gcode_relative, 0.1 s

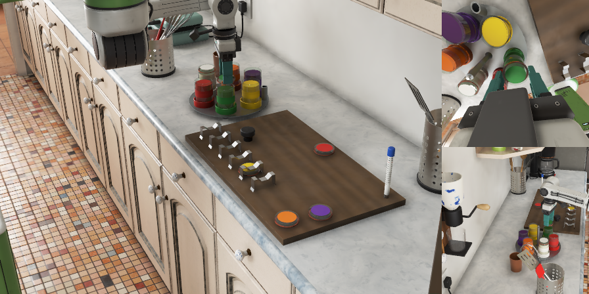R 716 255 1029, 1 0 -100, -28 -96 0, 54. Base. Camera -70 -1427 1824, 36 79 -49, 90 -43 -3

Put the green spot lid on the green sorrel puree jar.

G91 G1 X0.1 Y1.0 Z-1.2 A0.0 B0.0 C0.0 S44.0
